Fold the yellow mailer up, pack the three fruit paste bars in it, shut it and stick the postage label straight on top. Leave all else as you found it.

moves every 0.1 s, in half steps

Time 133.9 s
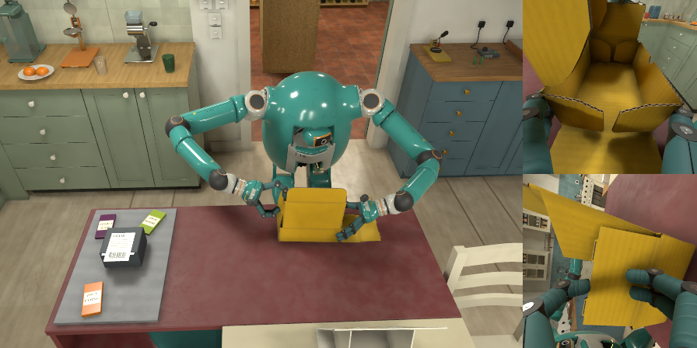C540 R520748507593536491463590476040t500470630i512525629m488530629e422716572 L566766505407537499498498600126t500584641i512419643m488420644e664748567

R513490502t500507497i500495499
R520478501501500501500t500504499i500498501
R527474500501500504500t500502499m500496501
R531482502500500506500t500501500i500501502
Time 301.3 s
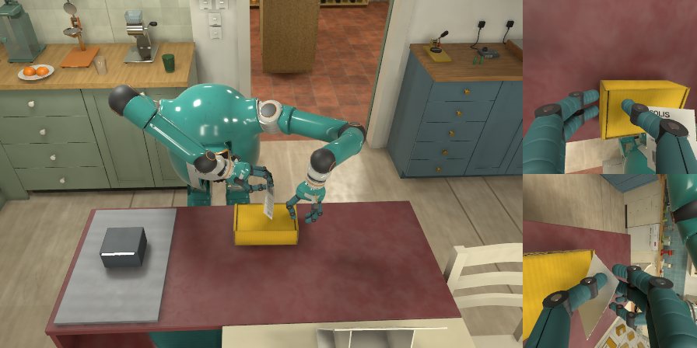C540 R505731510581556518556417502006t500488645i512511646m488511646e398657522 L532741484479598499402479498029t500524645i512478647m488478646e579706547

hold
hold
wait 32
R503526500
R504550499500502500500 L497500500
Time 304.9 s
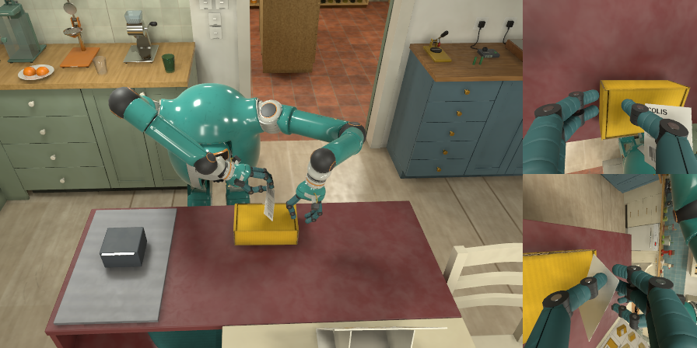C540 R505734511581556518556417502006t500488645i512511646m488511646e398658521 L532741485479598499402479498029t500524645i512478647m488478646e579706547

R493558498 L476504503500500494500
R477554499 L451506508501500489500
R465550499 L438508512501500486500
R459546499 L437508510501500486500
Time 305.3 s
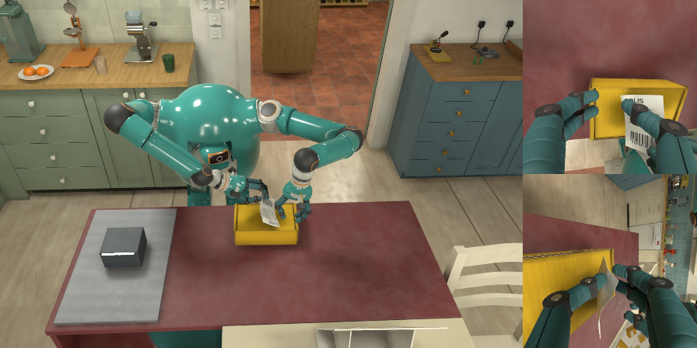C540 R500745510581555517556417501006t500488645i512511646m488511646e394668514 L522742486487599500401487498029t500524645i512478647m488477646e576706543

R460540498 L440510511501500486500
R465536499 L440508511499500487500
R472528498 L441508512499500487500e467484463
R479522500 L443508511499500487500e467478465
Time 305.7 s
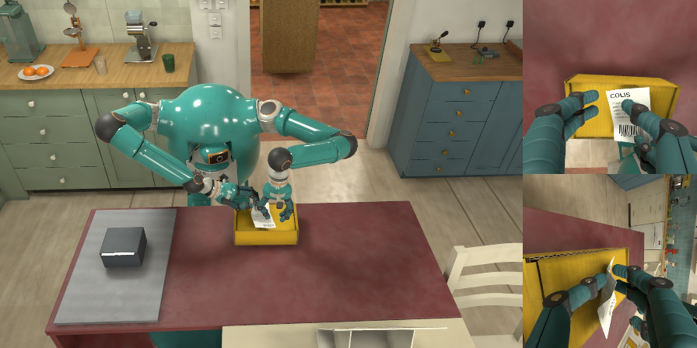C540 R493752510581555517556417501006t500488645i512511646m488511646e387674511 L510744489498600499400498498029t500524645i512478647m488477646e570706534

R490512501 L466504506
R497504500 L489502502
hold
hold
